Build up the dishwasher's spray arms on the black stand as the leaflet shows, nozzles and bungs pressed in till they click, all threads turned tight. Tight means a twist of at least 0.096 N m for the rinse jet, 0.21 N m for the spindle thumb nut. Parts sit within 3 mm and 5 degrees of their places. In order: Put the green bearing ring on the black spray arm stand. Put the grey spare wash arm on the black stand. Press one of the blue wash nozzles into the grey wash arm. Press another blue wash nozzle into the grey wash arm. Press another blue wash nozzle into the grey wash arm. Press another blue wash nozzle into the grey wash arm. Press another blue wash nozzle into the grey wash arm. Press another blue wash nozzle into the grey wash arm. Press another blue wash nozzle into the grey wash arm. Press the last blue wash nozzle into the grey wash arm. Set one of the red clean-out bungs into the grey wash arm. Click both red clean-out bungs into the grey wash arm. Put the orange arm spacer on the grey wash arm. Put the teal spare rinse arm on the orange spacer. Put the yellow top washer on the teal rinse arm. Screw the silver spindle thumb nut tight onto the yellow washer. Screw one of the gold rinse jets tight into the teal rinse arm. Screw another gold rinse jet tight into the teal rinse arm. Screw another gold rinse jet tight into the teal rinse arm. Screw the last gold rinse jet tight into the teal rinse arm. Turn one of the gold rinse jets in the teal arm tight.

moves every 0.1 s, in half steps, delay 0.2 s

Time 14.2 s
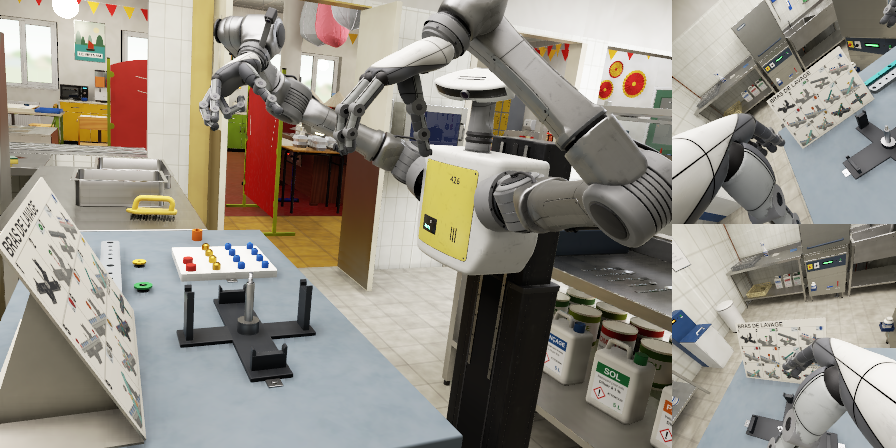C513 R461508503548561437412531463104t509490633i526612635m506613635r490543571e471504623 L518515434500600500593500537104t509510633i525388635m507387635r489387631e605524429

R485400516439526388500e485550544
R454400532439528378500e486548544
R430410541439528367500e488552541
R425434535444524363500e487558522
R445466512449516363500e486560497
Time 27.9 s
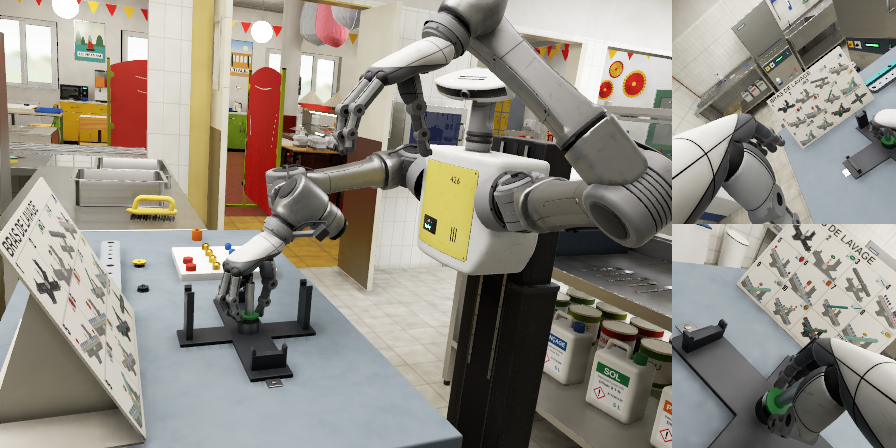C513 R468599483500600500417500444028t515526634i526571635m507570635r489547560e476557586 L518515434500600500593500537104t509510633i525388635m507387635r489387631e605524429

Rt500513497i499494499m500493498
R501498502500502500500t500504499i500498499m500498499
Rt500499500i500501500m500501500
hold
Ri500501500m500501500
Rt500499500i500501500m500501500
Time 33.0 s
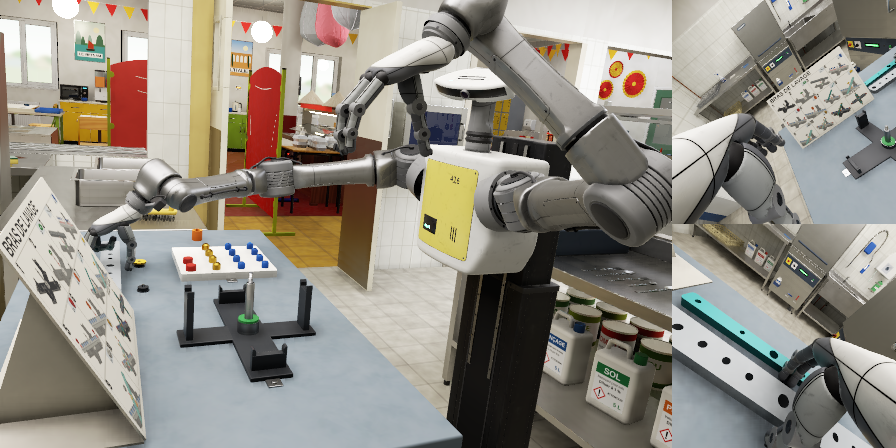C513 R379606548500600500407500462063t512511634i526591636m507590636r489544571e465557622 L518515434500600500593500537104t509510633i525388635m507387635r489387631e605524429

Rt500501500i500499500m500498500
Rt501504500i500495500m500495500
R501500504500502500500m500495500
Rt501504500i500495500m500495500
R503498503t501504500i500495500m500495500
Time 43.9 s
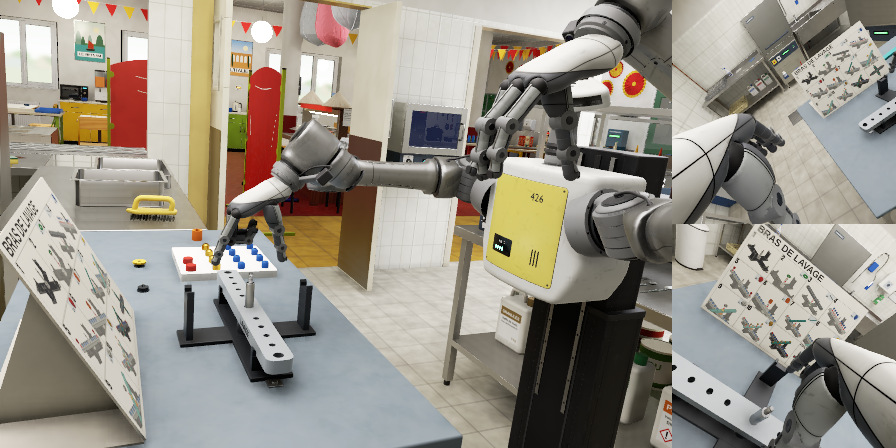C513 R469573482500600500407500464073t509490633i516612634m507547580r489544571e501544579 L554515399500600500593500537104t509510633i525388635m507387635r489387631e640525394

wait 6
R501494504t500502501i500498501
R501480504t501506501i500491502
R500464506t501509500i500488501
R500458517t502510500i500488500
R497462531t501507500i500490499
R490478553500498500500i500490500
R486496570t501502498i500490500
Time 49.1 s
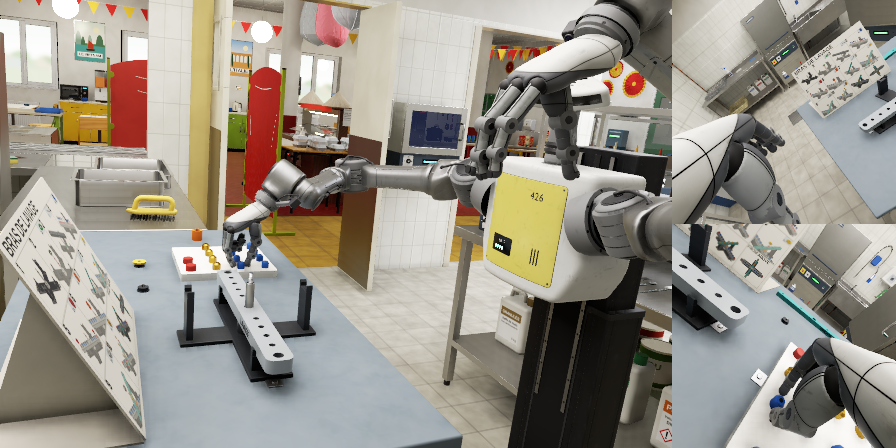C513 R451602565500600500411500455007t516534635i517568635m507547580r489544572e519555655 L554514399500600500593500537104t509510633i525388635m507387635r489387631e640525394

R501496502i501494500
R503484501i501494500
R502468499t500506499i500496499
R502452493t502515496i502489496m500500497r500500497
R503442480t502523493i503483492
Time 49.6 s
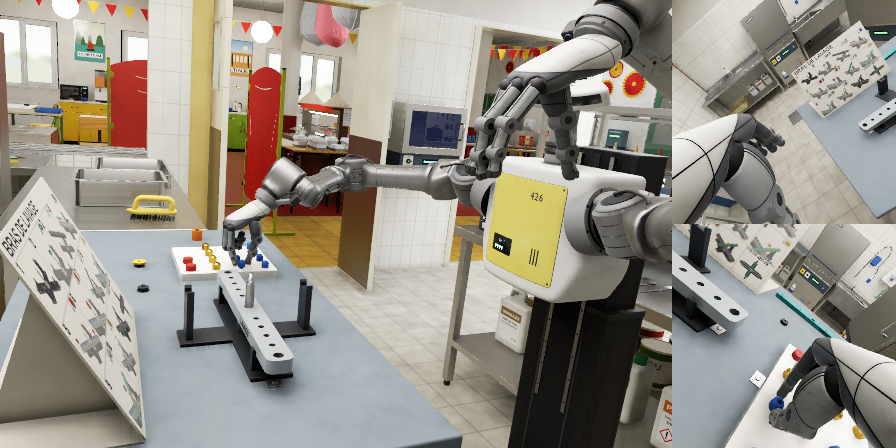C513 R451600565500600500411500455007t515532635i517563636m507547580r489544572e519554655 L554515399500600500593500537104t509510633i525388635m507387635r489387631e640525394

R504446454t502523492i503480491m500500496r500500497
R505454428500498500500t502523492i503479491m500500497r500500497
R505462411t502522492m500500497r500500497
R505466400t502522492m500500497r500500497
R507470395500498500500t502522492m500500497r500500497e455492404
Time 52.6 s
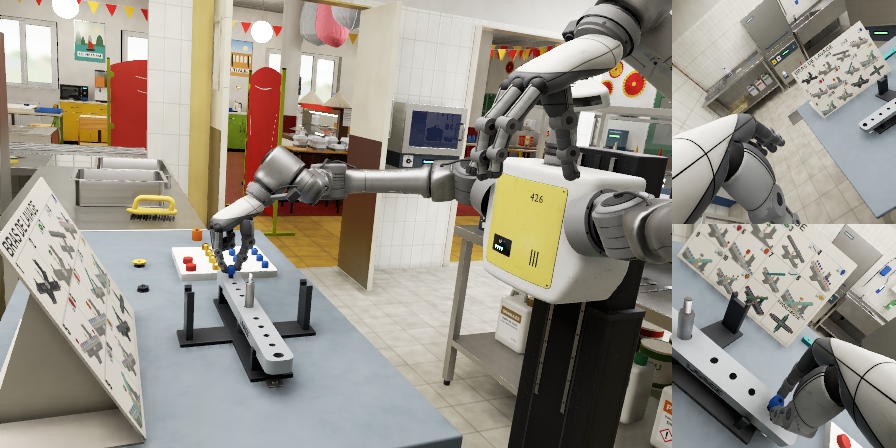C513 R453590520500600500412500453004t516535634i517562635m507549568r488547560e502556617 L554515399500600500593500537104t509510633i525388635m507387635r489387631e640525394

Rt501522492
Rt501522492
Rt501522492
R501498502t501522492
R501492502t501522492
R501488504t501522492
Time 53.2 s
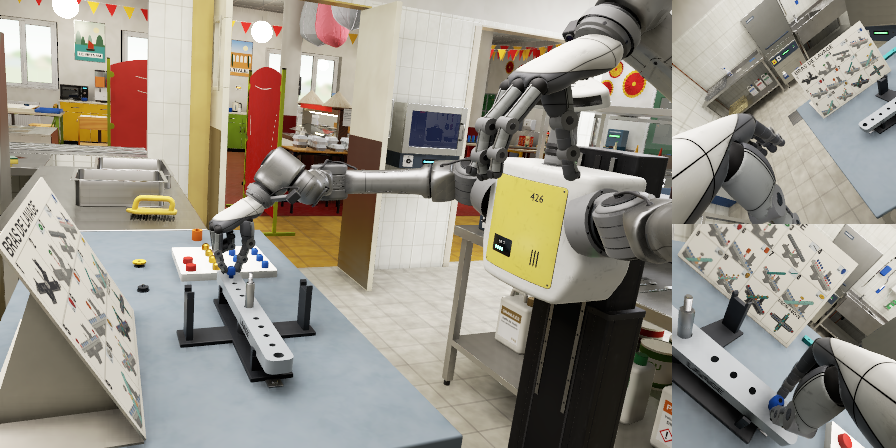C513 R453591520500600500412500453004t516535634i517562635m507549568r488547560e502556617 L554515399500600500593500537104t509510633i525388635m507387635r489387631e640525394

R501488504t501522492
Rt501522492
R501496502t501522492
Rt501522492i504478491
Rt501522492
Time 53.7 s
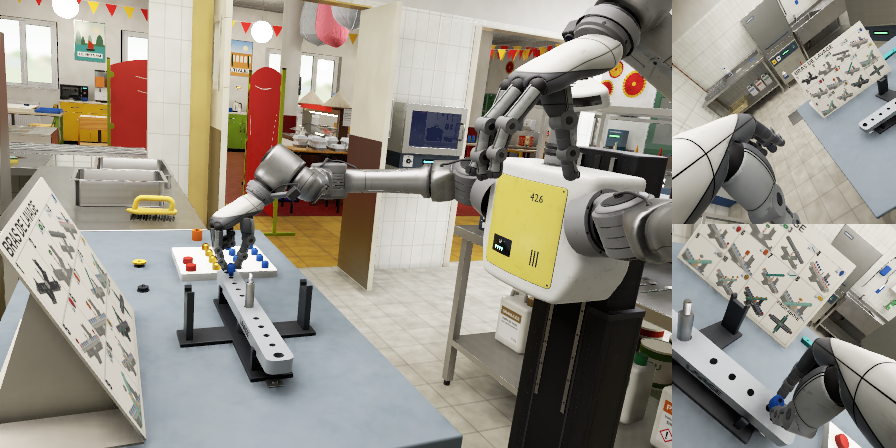C513 R453589520500600500412500453004t516535634i517563635m507549568r488547560e502555617 L554515399500600500593500537104t509510633i525388635m507387635r489387631e640525394

Rt501522492
Rt501522492
R501504504t501522492
R501508504t501522492
R501510502t501522492
R503506501t501522492
Rt501522492
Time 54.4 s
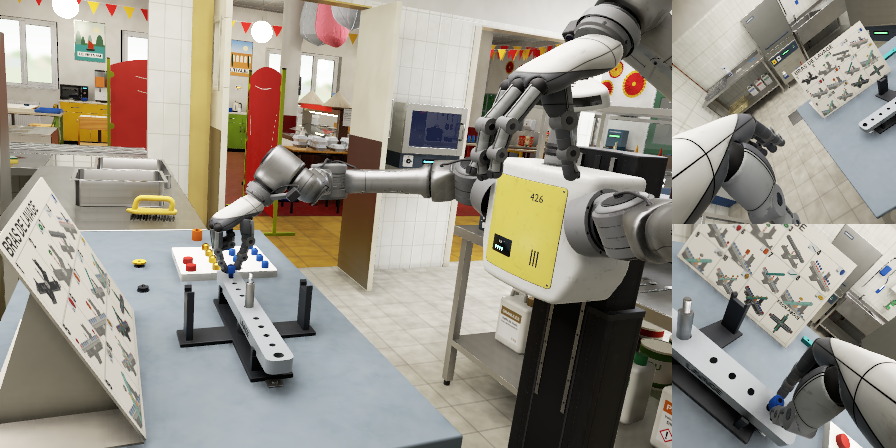C513 R453590520500600500412500453004t516535634i517563635m507549568r488547560e502556617 L554515399500600500593500537104t509510633i525388635m507387635r489387631e640525394

Rt501522492
Rt501522492
R501502504t501522492
Rt501522492
R501498502t501522492
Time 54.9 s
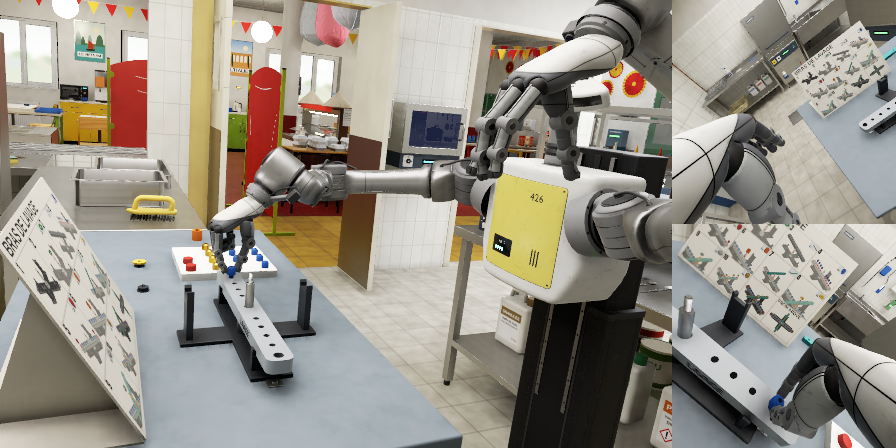C513 R453590520500600500412500453004t516535634i517562635m507549568r488547560e502556617 L554515399500600500593500537104t509510633i525388635m507387635r489387631e640525394

Rt501522492
Rt501522492
R501498504t501522492
Rt501522492
Rt501522492
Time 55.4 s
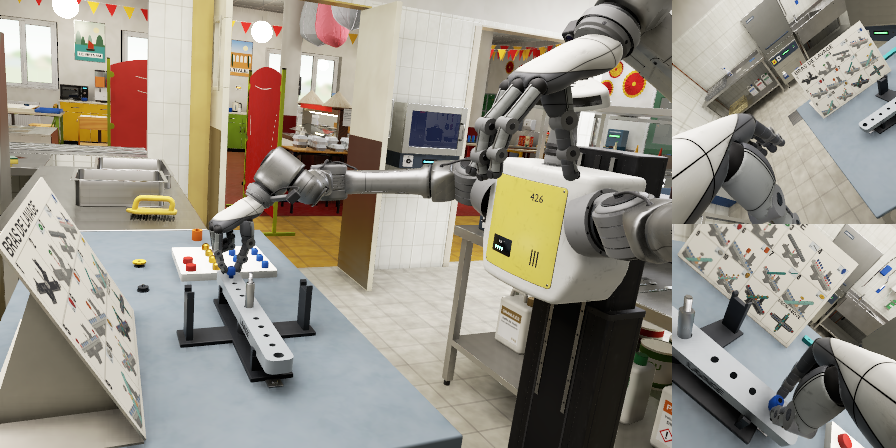C513 R453590520500600500412500453004t516535634i517562635m507549568r488547560e502556617 L554515399500600500593500537104t509510633i525388635m507387635r489387631e640525394

R501500502t501522492
R501504502t500522492
R501506504500502500500t500522492
R501508504t500522492
Rt500522493
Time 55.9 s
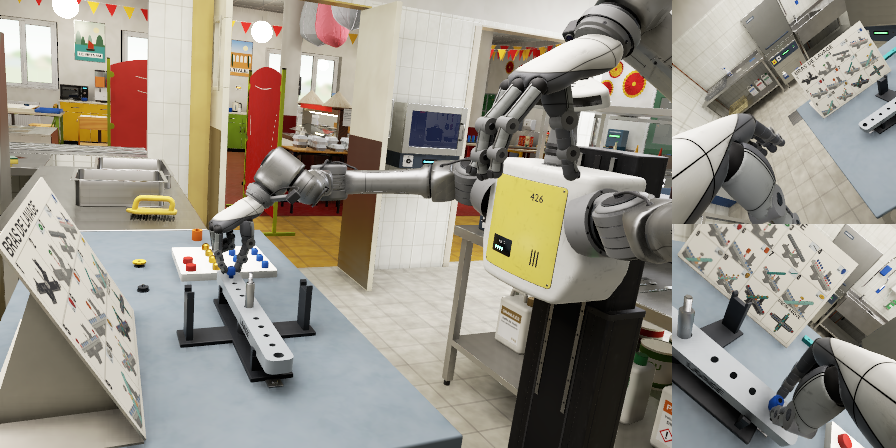C513 R453591520500600500412500453004t516535634i517562635m507549568r488547560e502556617 L555514399500600500593500537104t509510633i525388635m507387635r489387631e640525394

Rt500522493
Rt500522493
R501500502t500522492
Rt500522492
Rt500522492
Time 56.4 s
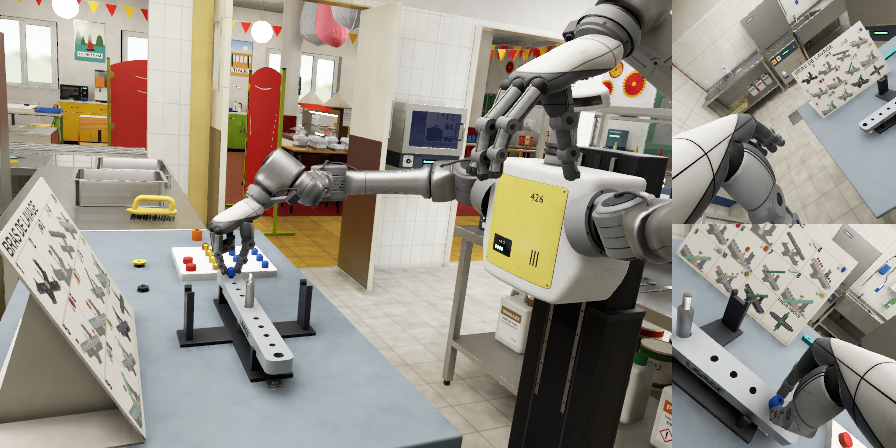C513 R453591520500600500411500454004t516535634i517562635m507549568r488547560e502557617 L555515399500600500593500537104t509510633i525388635m507387635r489387631e640525394

R501498504t500522492
R501500504t500522492
R501502504t500522492
R501504504t500522492
Rt500522492
R501506502t500522492
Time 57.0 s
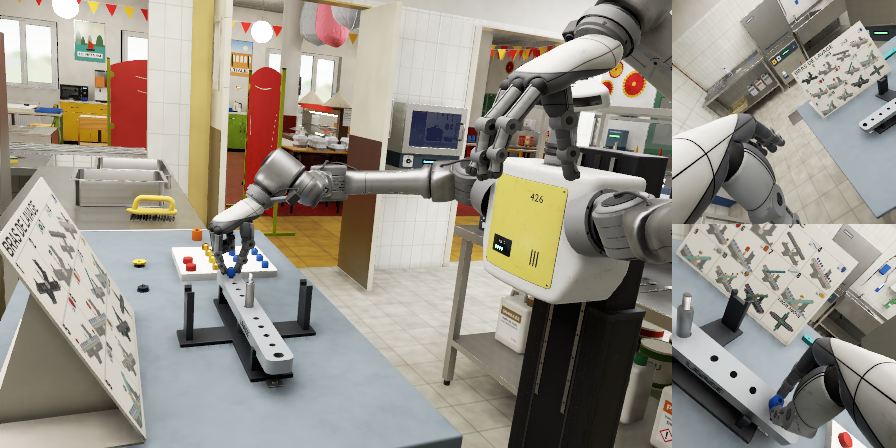C513 R453591520500600500411500454004t516535634i517562635m507549568r488547560e502557617 L554515399500600500593500537104t509510633i525388635m507387635r489387631e640525394

R500506504t500522493
R502502506t500522492
R503502501t500522492
Rt500522492
R503504501t500522492
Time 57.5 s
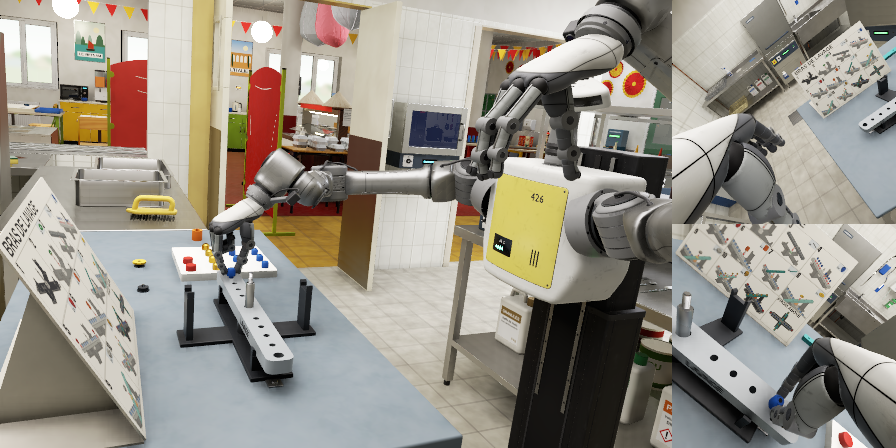C513 R453591520500600500411500454004t516535634i517562635m507549568r488547560e502557617 L555515399500600500593500537104t509510633i525388635m507387635r489387631e640525394

R503506501t500522493
Rt500522493
R501508504t500522493
Rt500522492
Rt500522492
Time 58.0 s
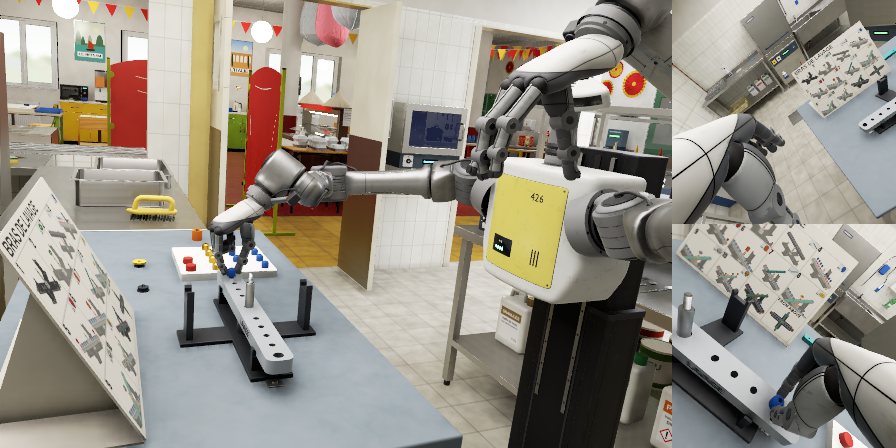C513 R453591520500600500411500454004t516535634i517562635m507549568r488547560e502557617 L555514399500600500593500537104t509510633i525388635m507387635r489387631e640525394

Rt500522492
Rt500522492
R501506502t500522493
R503502501t500522493
R501502502t500522492
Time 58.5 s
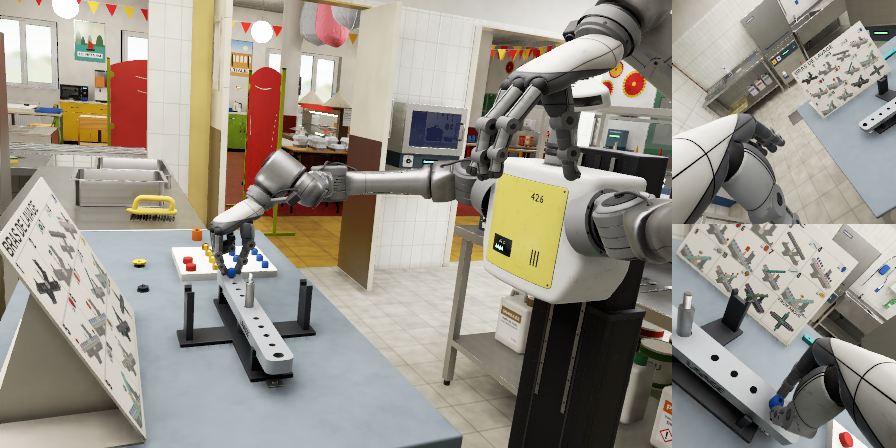C513 R453592520500600500411500454004t516535634i517562635m507549568r488547560e502557617 L555515399500600500593500537104t509510633i525388635m507387635r489387631e640525394

Rt500522492
R501500504t500522492
R502500506t500522492
Rt500522492
R501498504t500522493
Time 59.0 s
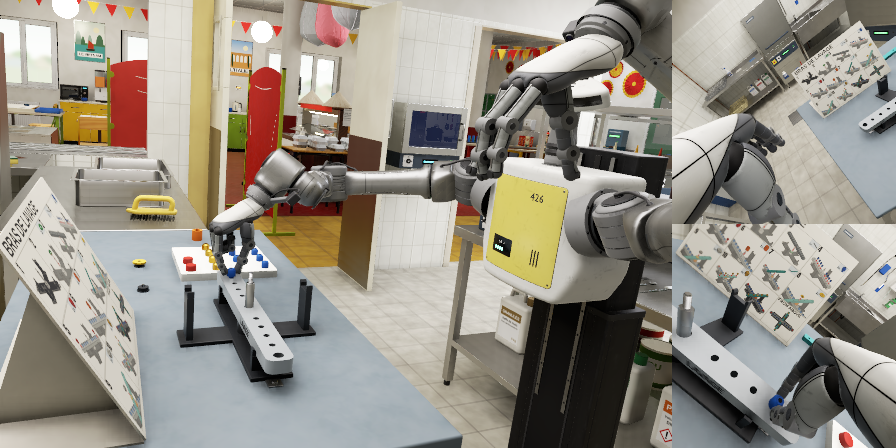C513 R453591520500600500411500454004t516535634i517562635m507549568r488547560e502557617 L554515399500600500593500537104t509510633i525388635m507387635r489387631e640525394

R504498505t500522493
R504502505t500522492
R501504504t500522492
R501504504t500522492
R501506504t500522492
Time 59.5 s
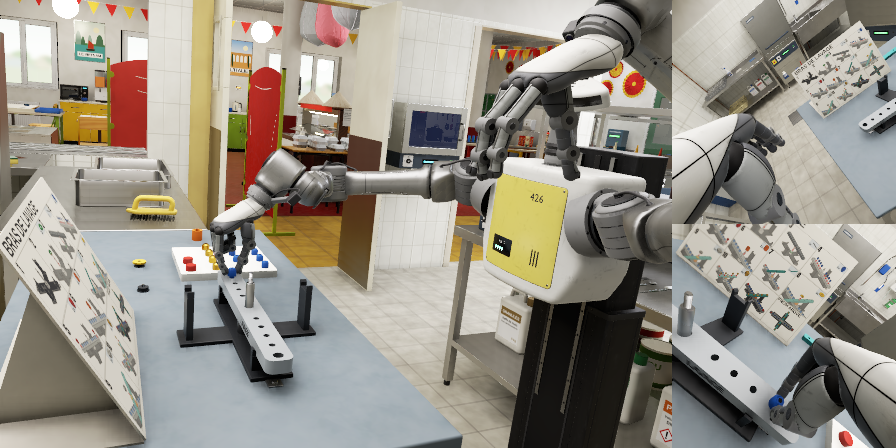C513 R453591520500600500411500454004t516535634i517563635m507549568r488547560e502557617 L555515399500600500593500537104t509510633i525388635m507387635r489387631e640525394

R501506502t500521492
R502502499t500522492
Rt500522492
Rt500522493
R501500497t500522493
Rt500522493
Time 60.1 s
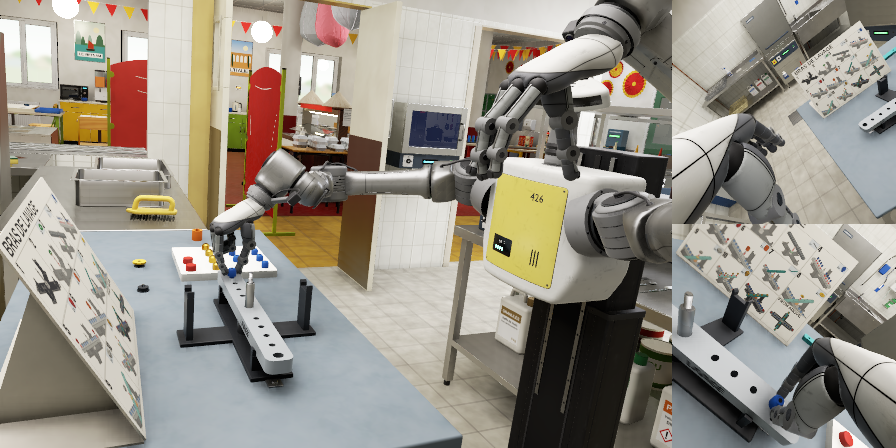C513 R453592520500600500411500454004t516535634i517562635m507549568r488547560e502557617 L554515399500600500593500537104t509510633i525388635m507387635r489387631e640525394

R500500500t500523492
R498498501t500522492
R496500501t500522492
R498502501t500522492
R501504502t500523492
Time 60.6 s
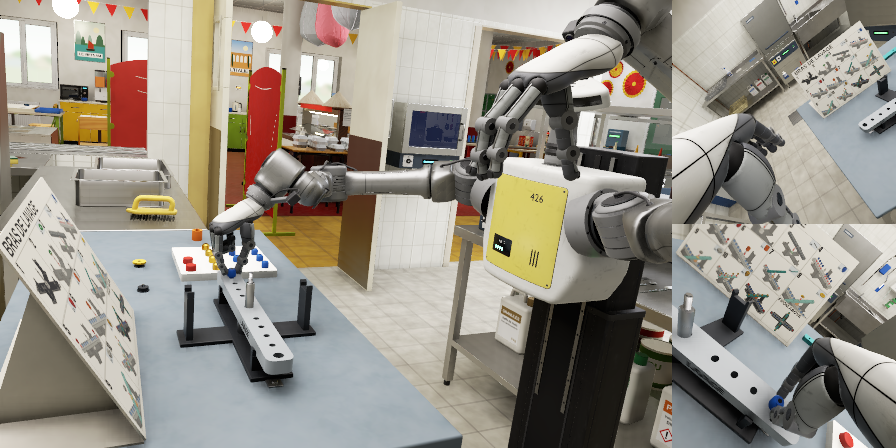C513 R453591520500600500411500454005t516534634i517562635m507549568r488547560e502557616 L554515399500600500593500537104t509510633i525388635m507387635r489387631e640525394

Rt500523492
R501506502t500523492
Rt500523492
R500502504t500523492
R498502505t500523492
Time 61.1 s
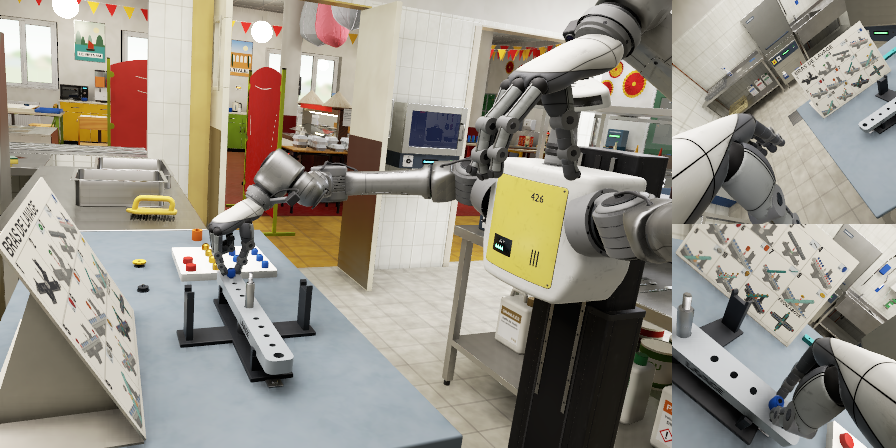C513 R453592520500600500411500454005t516534634i517562635m507549568r488547560e502557616 L555514399500600500593500537104t509510633i525388635m507387635r489387631e640525394

Rt500523492
R500500506t500523492
R499500509t500523492
R500500506t500523492
R502496506t500523492
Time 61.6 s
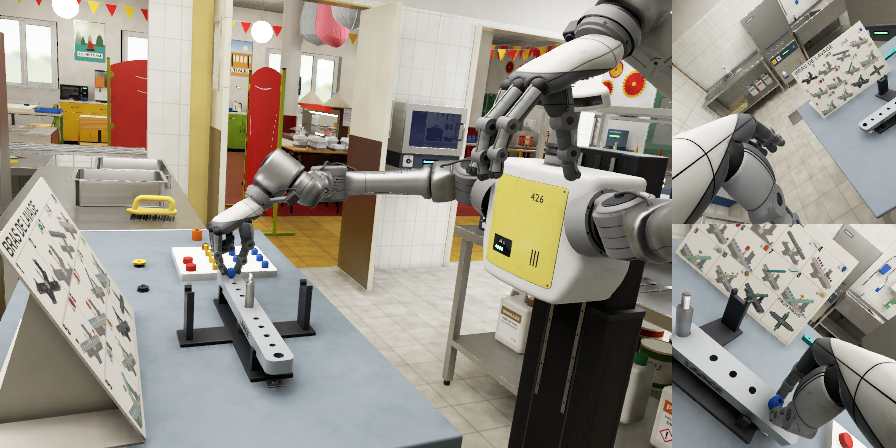C513 R453591520500600500411500454005t516534634i518562635m507549568r488547560e502557617 L555515399500600500593500537104t509510633i525388635m507387635r489387631e640525394

R502500506t500523492i503480491
R502502506t500523492
R502504506t500523492
R502506506t500523492
Rt500522493i504479492
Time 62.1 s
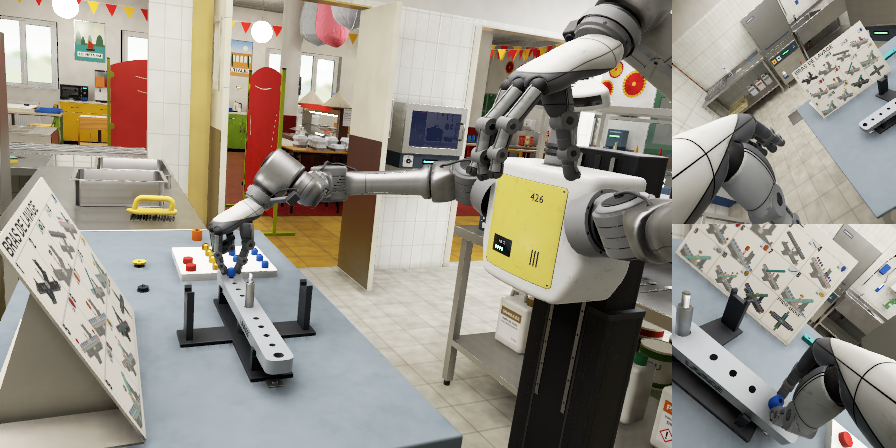C513 R453592521500600500411500454005t516535634i517562635m507549568r488547560e502557617 L555515399500600500593500537104t509510633i525388635m507387635r489387631e640525394

R500506504t500522493
R499508503t500522492
Rt500522493
Rt500522493
Rt500522493
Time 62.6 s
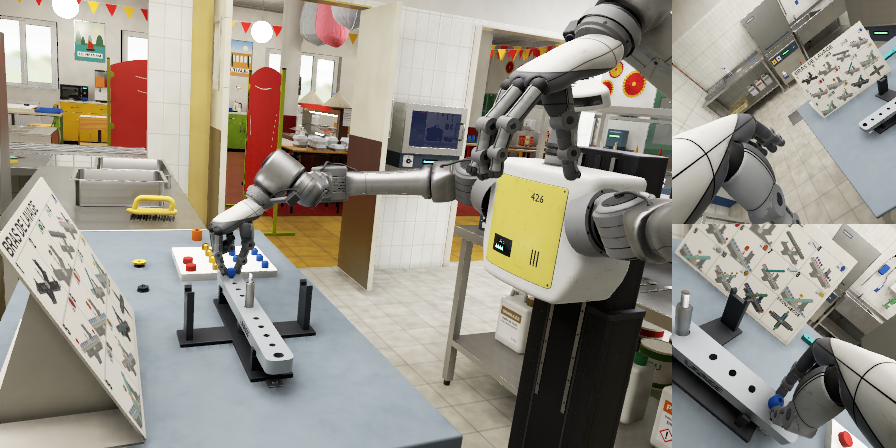C513 R453592521500600499411500454004t516535634i519562636m507549568r488547560e503557617 L555514399500600500593500537104t509510633i525388635m507387635r489387631e640525394

Rt500522492
Rt500522492
R501506504501500497500t500522492
Rt500522493
Rt500521493
R501506504500500500500t501521493
R505504502t501522493
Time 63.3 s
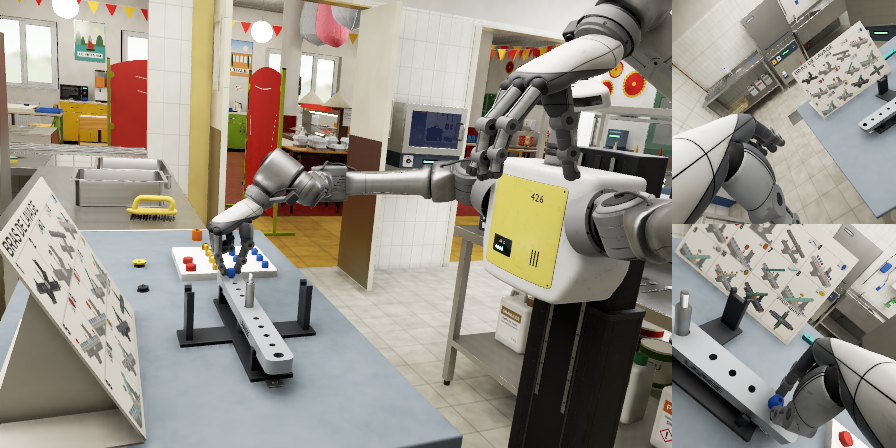C513 R453592521501600500411501454004t516535634i519563636m507549568r488547560e502557617 L555515399500600500593500537104t509510633i525388635m507387635r489387631e640525394

R508502504t501522493
Rt501521493
R505502502t501521493
R506500500t501521493
Rt501521493
R504500500t501521493
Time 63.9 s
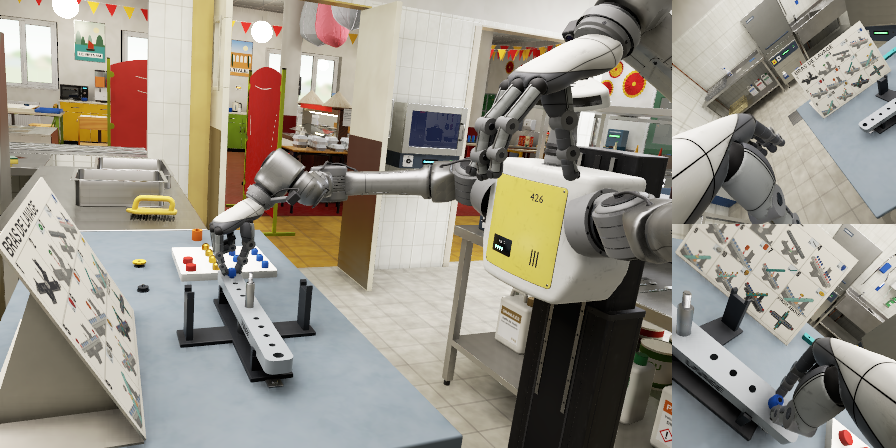C513 R453592521501600500411501454004t516536634i519563636m507549568r488547560e502557617 L554515399500600500593500537104t509510633i525388635m507387635r489387631e640525394

R506500500t501521493
R506502500t501521493
R506504500t502521493
R503504501t502521493
R503506501t502521493
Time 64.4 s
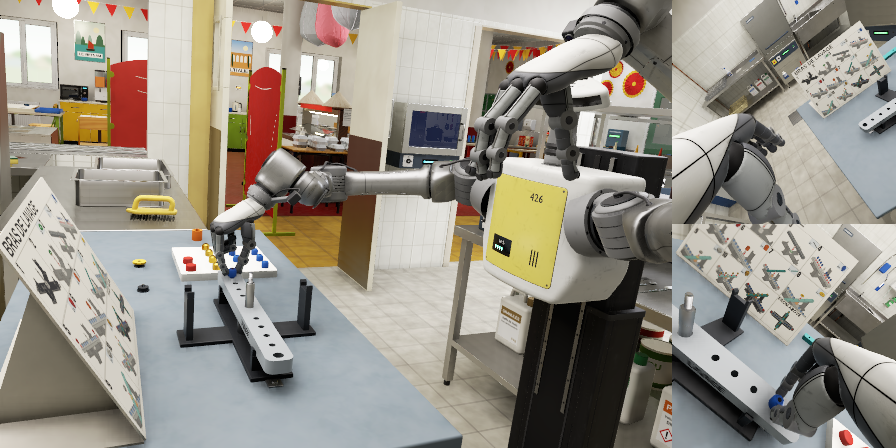C513 R454591520501600500411501454004t516536634i519563636m507549568r488547560e502557617 L554515399500600500593500537104t509510633i525388635m507387635r489387631e640525394

R503508501t502521493
Rt502521493
R503508501t502521493
Rt502521493
R504504499t502521493
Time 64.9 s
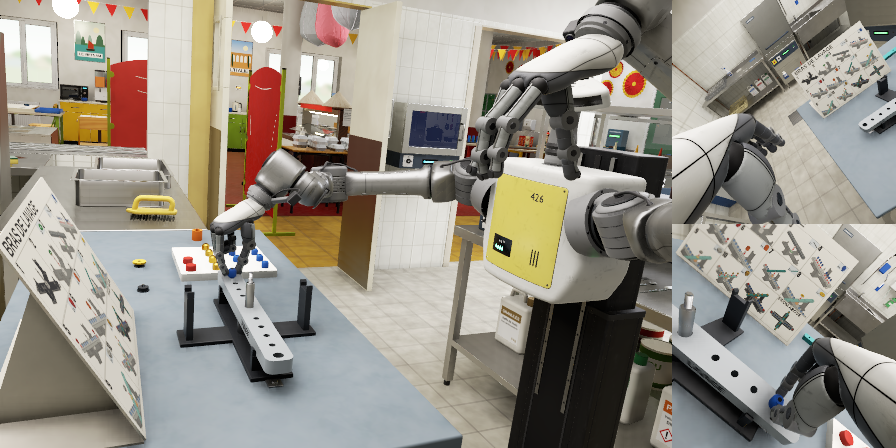C513 R454592520501600500411500454004t516536634i519563636m507549568r488547560e502557617 L555514399500600500593500537104t509510633i525388635m507387635r489387631e640525394

R503504497t502521493
R503504497t502521493
R503500497t503521492i502478490
R502502499t503521492
R499500498t503522492i503478491
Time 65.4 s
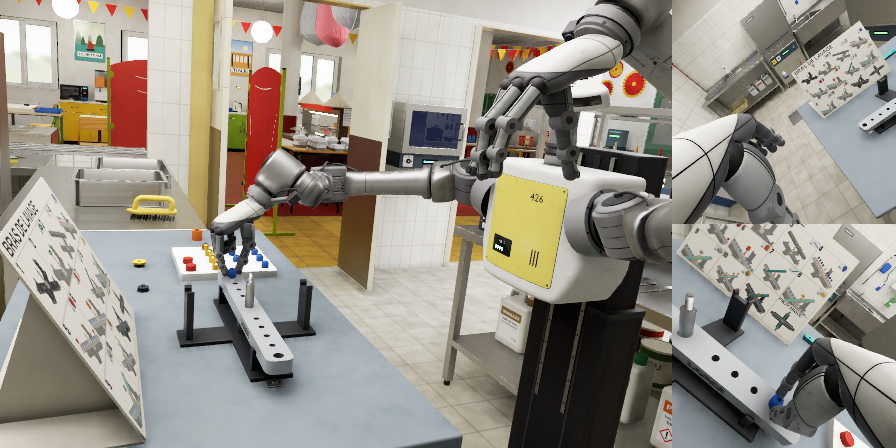C513 R454591520501600500411501454004t516535634i519563636m507549568r488547560e502557616 L554515399500600500593500537104t509510633i525388635m507387635r489387631e640525394

R497498499t503523492i504480492
R500500500t503523492
R503504501t503523492
hold
hold
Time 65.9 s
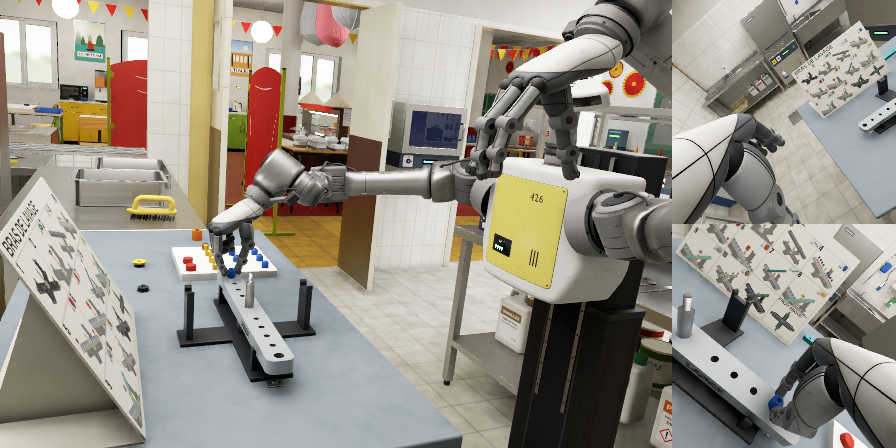C513 R453592520501600500411501454004t516535634i520562636m507549567r488547560e502557616 L554514399500600500593500537104t509510633i525388635m507387635r489387631e640525394

R502506499
R503508501
R503508501
hold
hold
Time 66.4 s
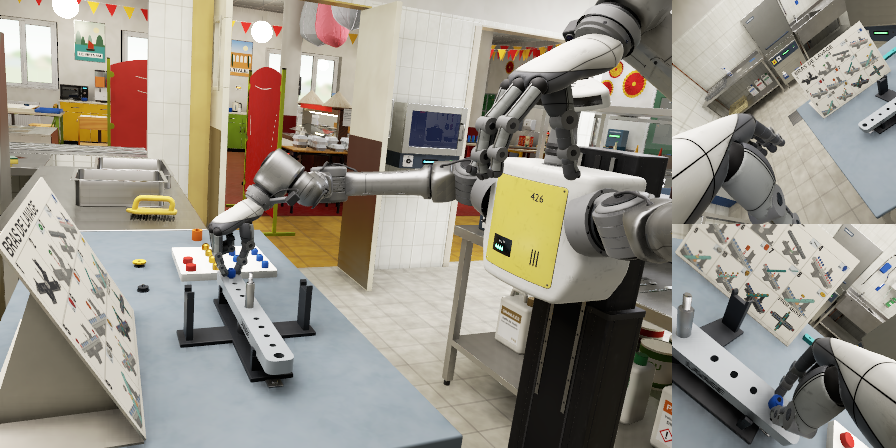C513 R453592520501600500411501454004t516535634i521562636m507549567r488547560e502558616 L555514399500600500593500537104t509510633i525388635m507387635r489387631e640525394

R501506502
hold
hold
R503504501
R500502500
